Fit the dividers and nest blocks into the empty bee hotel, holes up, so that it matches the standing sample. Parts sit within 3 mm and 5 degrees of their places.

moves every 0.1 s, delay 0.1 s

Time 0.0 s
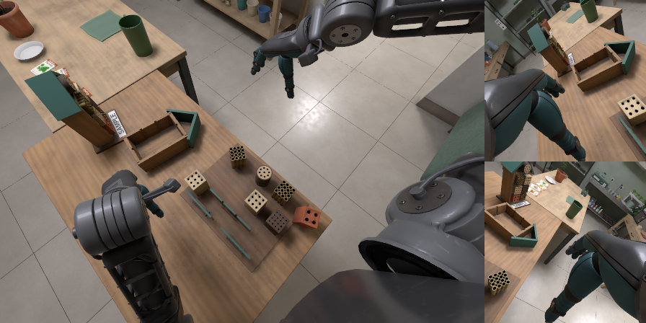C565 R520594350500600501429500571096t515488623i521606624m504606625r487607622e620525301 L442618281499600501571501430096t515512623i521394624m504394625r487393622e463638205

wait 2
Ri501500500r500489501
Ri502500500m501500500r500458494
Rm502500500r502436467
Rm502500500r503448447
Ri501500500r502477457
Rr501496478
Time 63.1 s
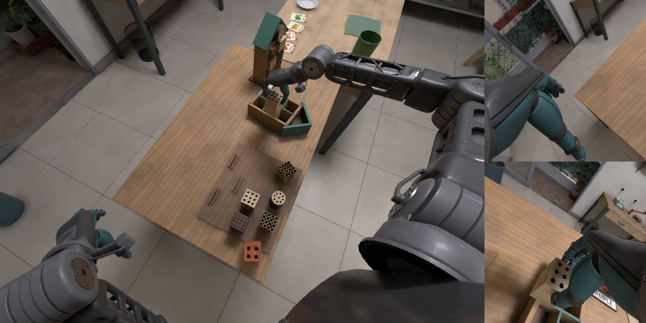C565 R530653393500600500420500559049t515510624i524574625m507573625r490543556e613586319 L423620263499600501570501429096t515512623i521394624m504394625r487393622e458645197

R523509548501502500500
R517515537
R510520521
R504518508
hold
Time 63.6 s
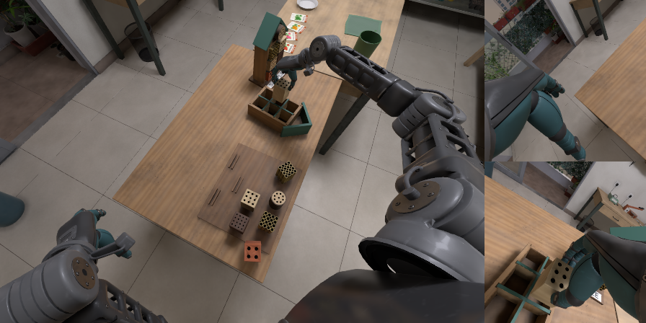C565 R543657412499600500419500559049t515510624i524574625m507573625r490543556e607597322 L429618260499600500571501430096t515512623i521394624m504394625r487393622e465643194

R500501501
hold
hold
R500501501500499500500
R499503502499498500500
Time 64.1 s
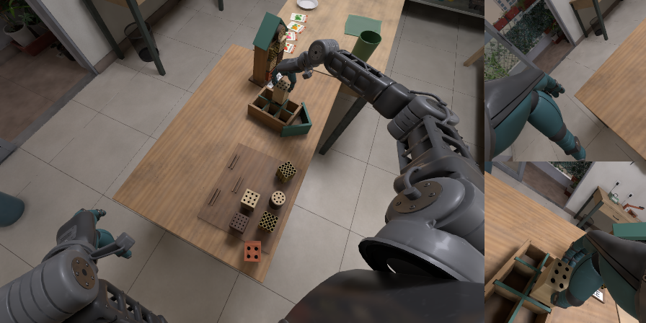C565 R543659412500600500419500559049t515510624i524574625m507573625r490543556e606599322 L429618260499600500571501430096t515512623i521394624m504394625r487393622e465643194

R499504501499498500500
R499505500
R501505500
R500504500
R500503501
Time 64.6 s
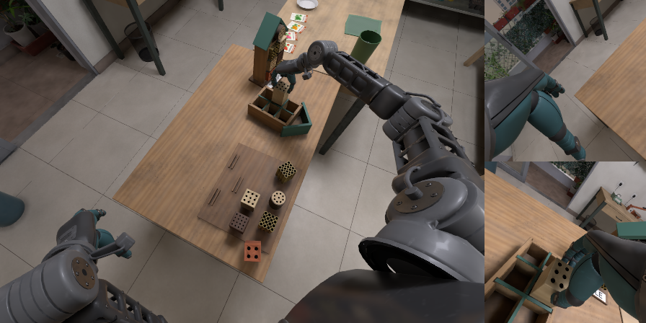C565 R543662413500600499418500557049t515510624i524574625m507573625r490543556e604600323 L429618260499600500571501430096t515512623i521394624m504394625r487393622e465643194

R500504500
R500505500
R500505500
hold
hold
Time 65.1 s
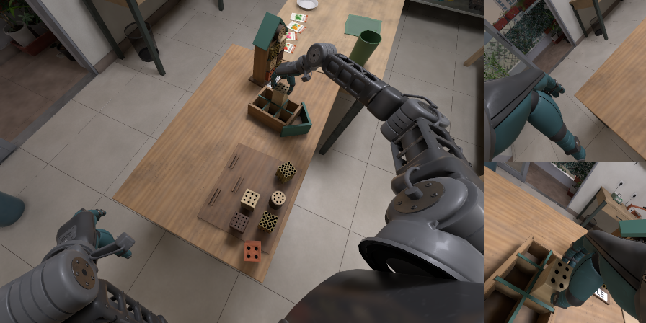C565 R543664413500600499418500557049t515510624i524574625m507573625r490543556e603602322 L429618260499600500571501430096t515512623i521394624m504394625r487393622e465643194

hold
R499505499501500499500
R499512499
R499518499
R500519500
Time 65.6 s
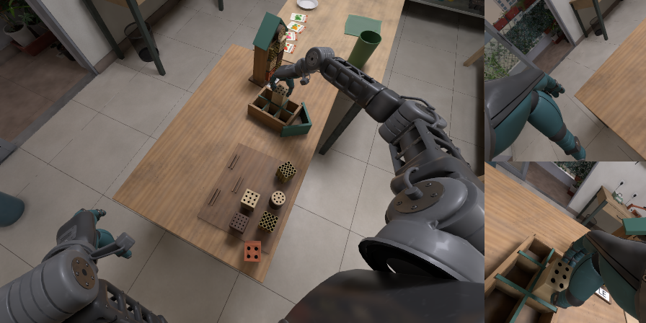C565 R543668412501600500418501557049t515510624i524574625m507573625r490543556e603603322 L429618260499600500571501430096t515512623i521394624m504394625r487393622e465643194

R500518501
R500517500
R500514500
R500511500
R500507501
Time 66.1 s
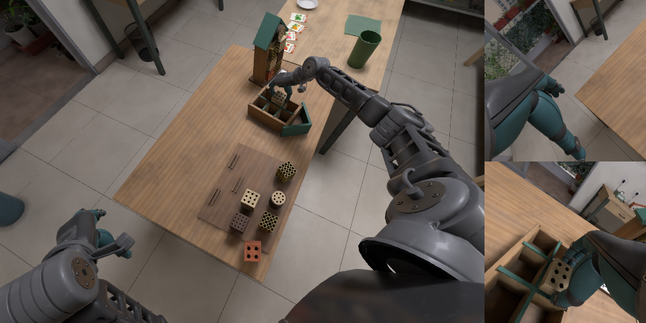C565 R543676412501600500418500557049t515510624i524574625m507573625r490543556e599607322 L429618260499600500571501430096t515512623i521394624m504394625r487393622e465643194

R500504500
R500503500
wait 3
Rt500508500i500497500m500497500
Rt500501500i500500501m500500501
R501502499t500498500i500502500m500502500
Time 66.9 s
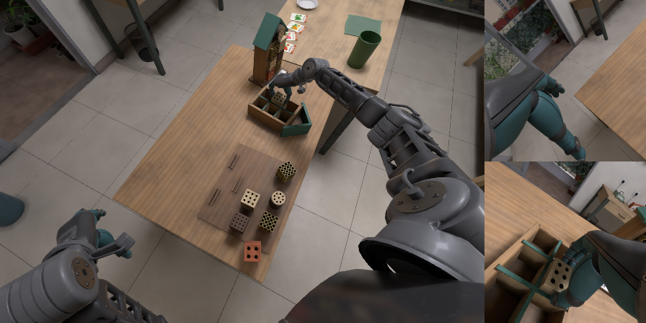C565 R542677413500600500418500557049t516509624i524573625m507573625r490543556e598608321 L429618260499600500571501430096t515512623i521394624m504394625r487393622e465643194

R501499499t500497500i500505500m500505500
R500489499t500492500i500516500m500516500r500499502
R499477497i500516500m500516500r500499505
R494471484500502500500t500499500i500510500m500511500r500498507
R488473468500503500500t499504500m500503500r500498506e537473492
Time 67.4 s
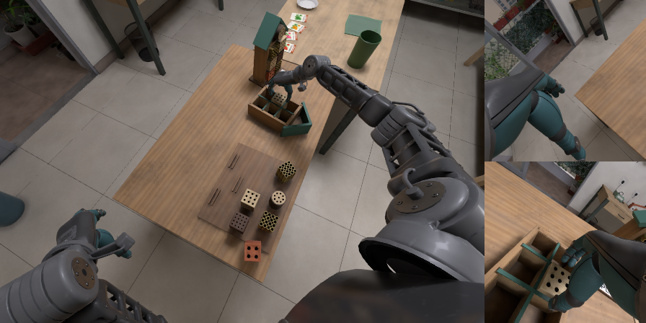C565 R539675413501600500419500559071t516501624i524586625m507586625r490542558e596608321 L423621263499600500570501429096t515512623i521394624m504394625r487393622e458645197

R482484453500505501500r500499505
R479494447501508501500
R477500444501510501500t500501500
R476501443500510502500r500500501e517484491
R476501444500510502500e512503487
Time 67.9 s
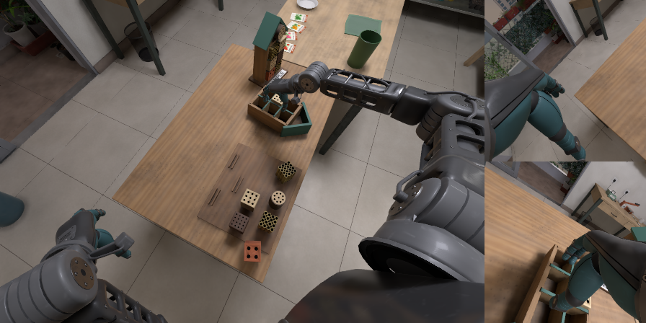C565 R531667391501600503426499568070t515505624i524589625m507589625r490540565e613593317 L423620263499600500570501429096t515512623i521394624m504394625r487393622e458645197

R477501445501511502500
R478500446502511501500
R479499446502511501500
R479499447502511501500
R480500446502511501500
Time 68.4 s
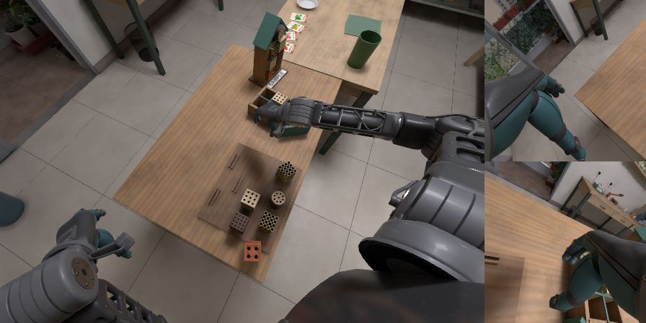C565 R519668363499600506441494580070t515505624i524589625m507589625r490540566e617603307 L423621263499600500570501429096t515512623i521394624m504394625r487393622e458645197

R482500445502511500500e489537478
R484500444502511500500e487535478
R487500445502511500500e485535476
R489500444502511500500e483534473
R491500443502511500500
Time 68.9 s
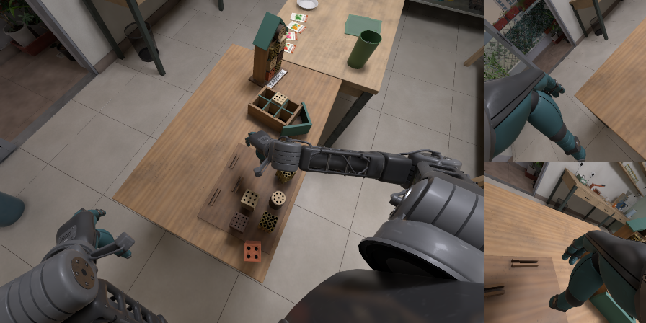C565 R509668335500599511458490590070t515505624i524589625m507589625r490540566e611622295 L423620263499600500570501429096t515512623i521394624m504394625r487393622e458645197

R492500443502511500500
R494501443501511500500
R496500443501511500500
R498500444502511499500e480521466
R498501444502511499500e480519456
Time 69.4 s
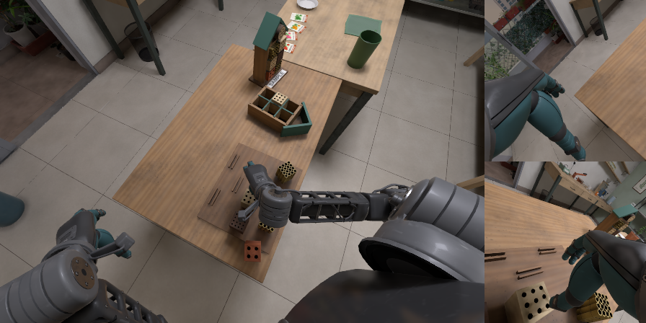C565 R505668306502599514477487596070t515505624i524589625m507589625r490540566e601637277 L423620263499600500570501429096t515512623i521394624m504394625r487393622e458645197

R498501444502511499500e482516437
R498501442502511499500e485508420
R498500442502511499500e486500426
R498501444502510499500e486497445
R498502446501508499500e488495459
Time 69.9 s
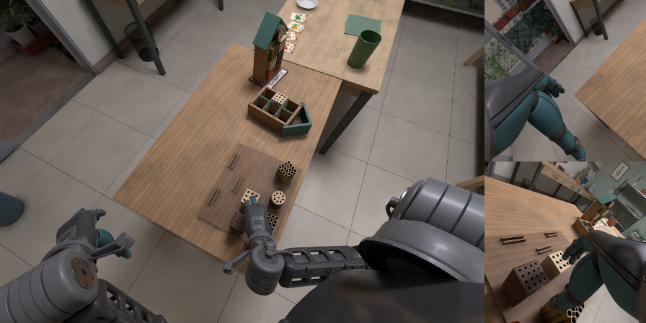C565 R504668275507598517496484599070t515505624i524589625m507589625r490540566e592643246 L423620263499600500570501429096t515512623i521394624m504394625r487393622e458645197

R498504450501506500500e493490457
R499510463e498489467
R500516479
R500513494
hold
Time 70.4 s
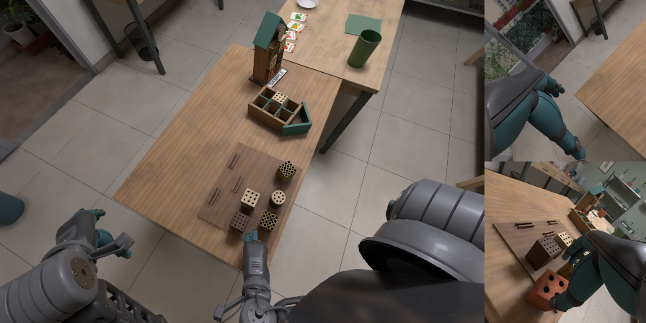C565 R503671254508598518504482598070t515505624i524589625m507589625r490540566e588639229 L423620263499600500570501429096t515512623i521394624m504394625r487393622e458645197

hold
hold
R502508501500501499500
R503517502501501498500
R503521503
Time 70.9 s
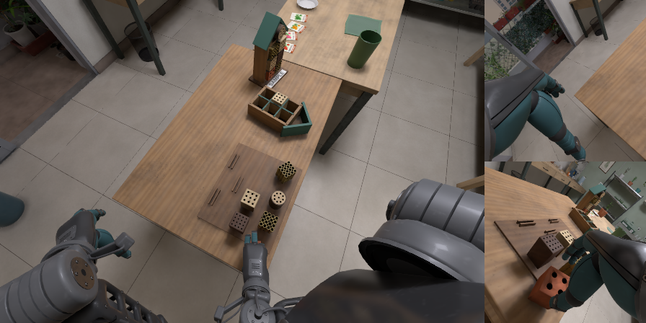C565 R503674254509598518505482598070t515505624i524589625m507589625r490540566e589639229 L423620263499600500570501429096t515512623i521394624m504394625r487393622e458645197

R503519503
R502512502
hold
hold
hold
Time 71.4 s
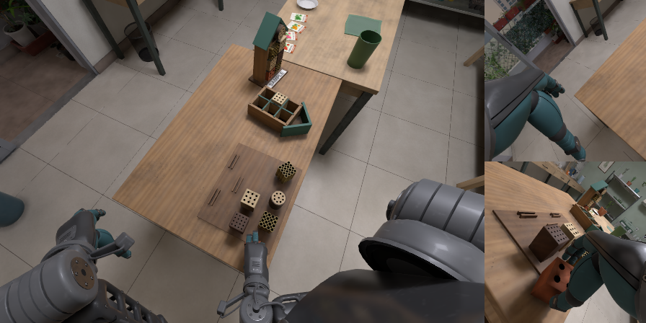C565 R505681255510598519505481598070t515505624i524589625m507589625r490540566e589639230 L423620263499600500570501429096t515512623i521394624m504394625r487393622e458645197

Rt500506500i500495500m500495500
hold
Ri500495500m500495500
Rt500505500i500495500m500495500
Rt500505500i500495500m500495500
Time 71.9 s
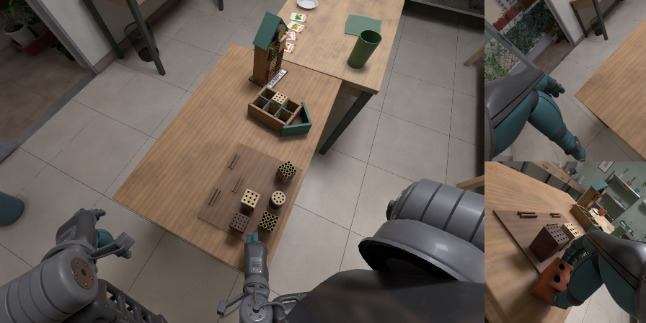C565 R504681255510598519505481598059t515510624i524584625m507584625r490540566e589639230 L423620263499600500570501429096t515512623i521394624m504394625r487393622e458645197

Rt500499500i500495500m500495500
R500500501t500498500i500495500m500495500
Rt500498500i500495500m500495500
Ri500495500m500495500
Ri500495500m500495500
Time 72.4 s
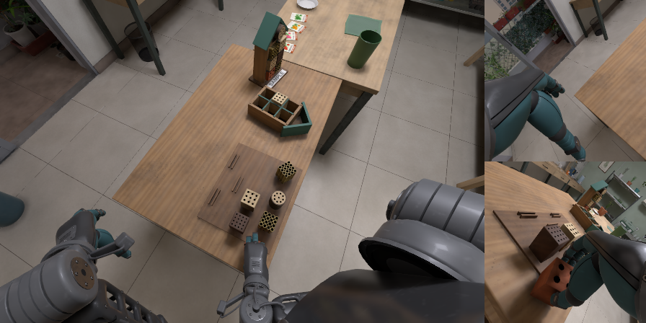C565 R504681255510598519505481598053t515509624i524576625m507576625r490540566e589639230 L423620263499600500570501429096t515512623i521394624m504394625r487393622e458645197

Rt500504500i500499500m500499500
Rt501511500i499498500m500498499r500500499
Rt501517499i499496499m499495498r500500497
Rt501517499i499493499m499493498
R500498500i499491499m500491498r500500497
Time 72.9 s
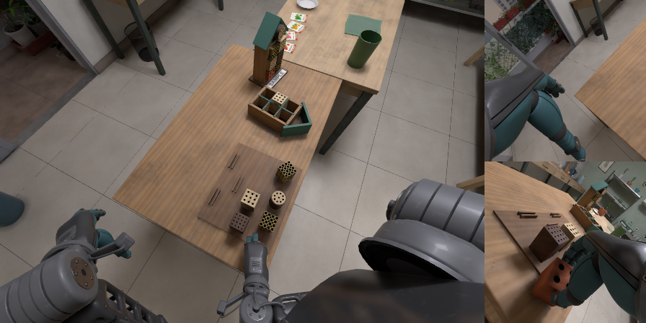C565 R504681255510598519505481598050t515511624i523575626m506575625r490540564e590639230 L423620263499600500570501429096t515512623i521394624m504394625r487393622e458645197

R496489501499500500500r500500497
R490478501497500502500t500516498m500492498
R477469502491500505500i500492498r500500497
R467465504487500507500e471506493
R461462508488499507500r500501497e459515509
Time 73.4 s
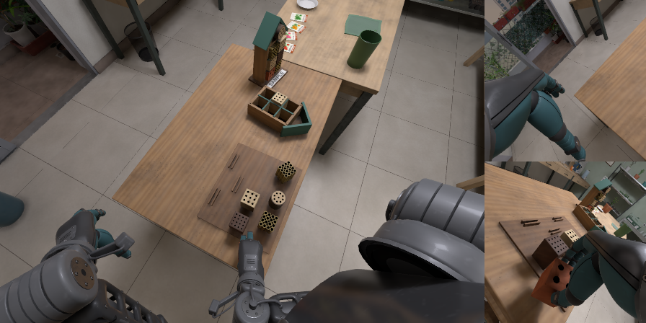C565 R498672255506599510506490599049t515511625i524574626m506574625r490540560e586640228 L423620263499600500570501429096t515512623i521394624m504394625r487393622e457645197

R463462513492499505500e451521528
R470465525e453519532
R480470536i499493499r500501498
R494480545500502500500
R505489550500503500500e492506521
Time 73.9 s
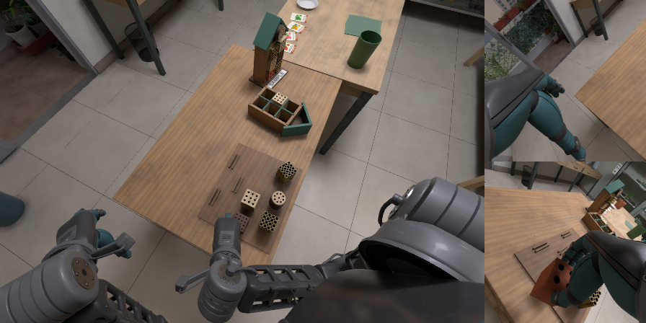C565 R483656267500600500506500600049t515511624i524574625m506574625r490541557e565647238 L423620263499600501570501429096t515512623i521394624m504394625r487393622e458645197

R512496554501504500500r500502499e501506526
R514498555501504500500e503504520
R515499554500505500500e501502510
R515499553500506500500
R515499553501507500500
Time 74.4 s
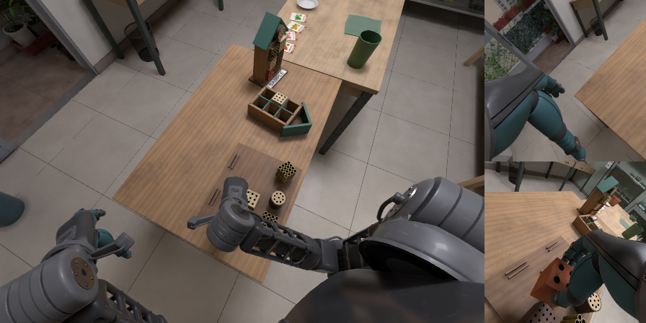C565 R490654294500600499513501599049t515511624i524574625m506575625r490544555e563649247 L423620263499600500570501429096t515512623i521394624m504394625r487393622e458645197

R515498554501507500500e497502521
R515499554501507500500e498502528
R515499554501508500500e496501529
R515499554501508500500e493501525
R515498553500508500500e490500524
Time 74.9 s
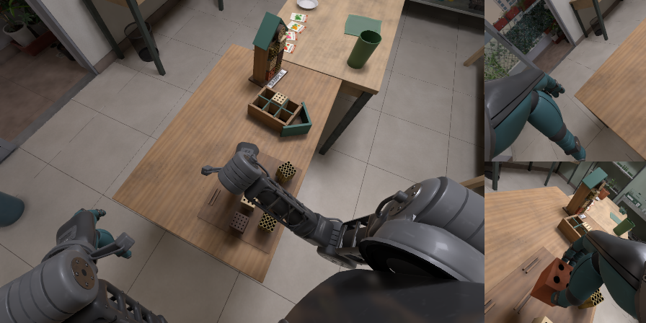C565 R498654322500600500527500596049t515511624i524574625m506575625r490544555e561650258 L423620263499600501570501429096t515512623i521394624m504394625r487393622e458645197

R515498553500508500500e489499525
R515498554501509500500e490497527
R515499554501509500500
R515499553501508500500
R515499553501508500500
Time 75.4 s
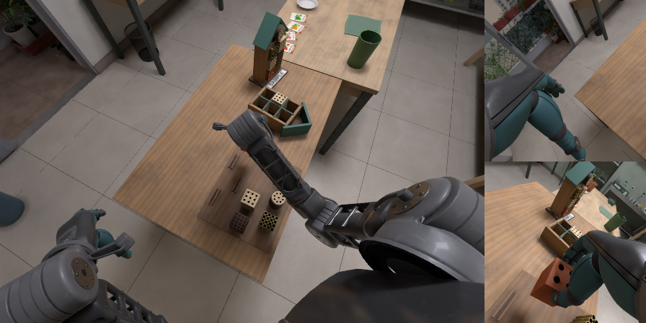C565 R506654349500600500541500591049t515511624i524574625m506575625r490544555e556649271 L423621263499600501570501429096t515512623i521394624m504394625r487393622e458645197

R515498554501508500500
R515498554500508500500
R515498554500507499500
R515499554501506500500e495486535
R515498554501506500500
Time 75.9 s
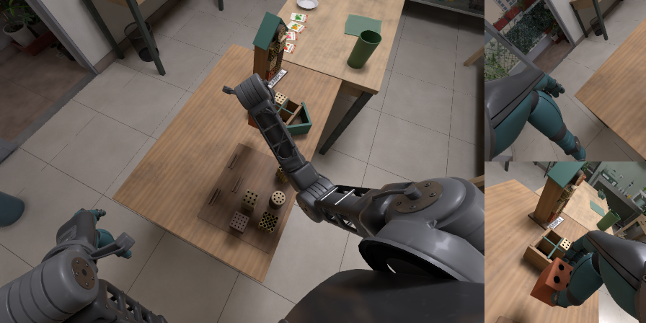C565 R514654376500600499553501585049t515511624i524574625m506575625r490544555e550645287 L423621263499600501570501429096t515512623i521394624m504394625r487393622e458645197

R516498554501505500500
R515498554501505500500e489481531
R515498554501504500500e490479531
R515499553501503500500
R515500552
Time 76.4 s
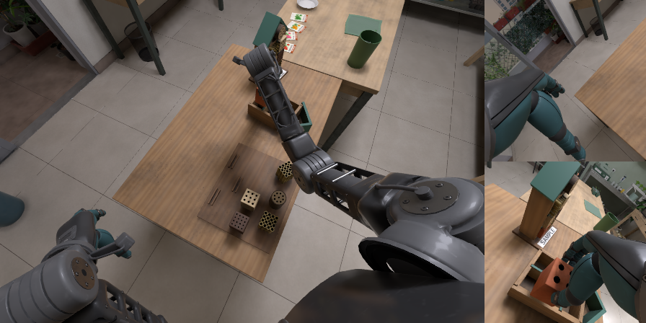C565 R522654404500600500560501580049t515511624i524574625m506575625r490544555e546635304 L423620263499600500570501429096t515512623i521394624m504394625r487393622e458645197

R514504548
R510510534
R505515519
R501512506
hold
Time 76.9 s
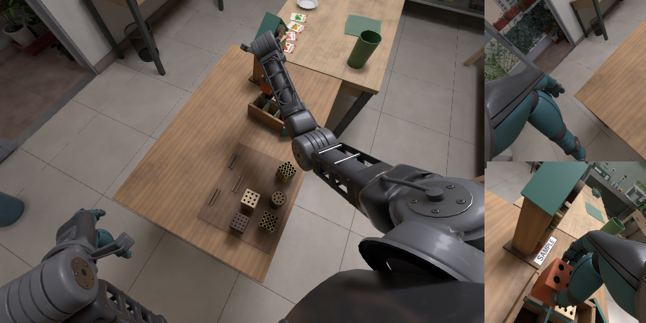C565 R528659421500600500560500580049t515511624i524574625m506575625r490544555e545624317 L423620263499600500570501429096t515512623i521394624m504394625r487393622e458645197

hold
hold
R501504500500501499500
R502510500500502499500
R502511500
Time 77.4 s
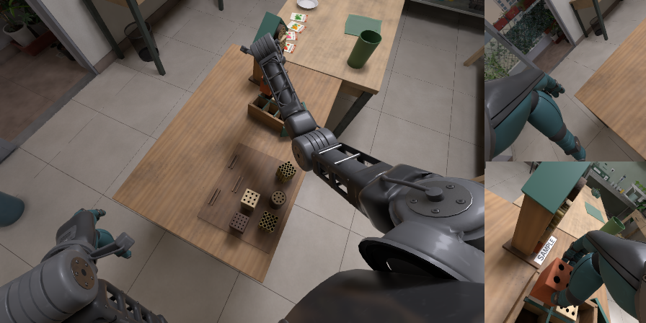C565 R528661421501600500561499579049t515511624i524574625m506575625r490544555e545625317 L423620263499600500570501429096t515512623i521394624m504394625r487393622e458645197

R501508500
R501505500500500499500
R500504501
R500503501
R500503501
